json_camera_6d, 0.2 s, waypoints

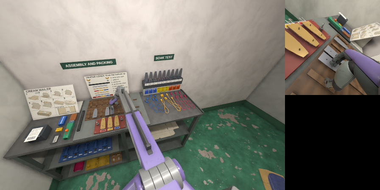R -293 138 1058, 10 77 64, -96 24 -15, 45, tips 15 17 122, 24 77 123, 6 78 123, -9 31 78, -18 32 70. Base. Camera 1618, 0 -78 -62
{"arm": {"position": [-0.293, 0.138, 1.058], "rotation": [0.266, 0.596, -0.758, -0.959, 0.243, -0.146], "gripper": 0.045, "thumb": [0.015, 0.017, 0.122], "index": [0.024, 0.077, 0.123], "middle": [0.006, 0.078, 0.123], "ring": [-0.009, 0.031, 0.078], "little": [-0.018, 0.032, 0.070]}, "base": [0.000, 0.000, 0.000]}

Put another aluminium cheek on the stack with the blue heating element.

{"arm": {"position": [-0.293, 0.142, 1.060], "rotation": [0.266, 0.597, -0.757, -0.959, 0.243, -0.145], "gripper": 0.046, "thumb": [0.015, 0.017, 0.122], "index": [0.024, 0.077, 0.123], "middle": [0.006, 0.077, 0.123], "ring": [-0.009, 0.031, 0.078], "little": [-0.018, 0.033, 0.070]}, "base": [0.000, 0.000, 0.000]}
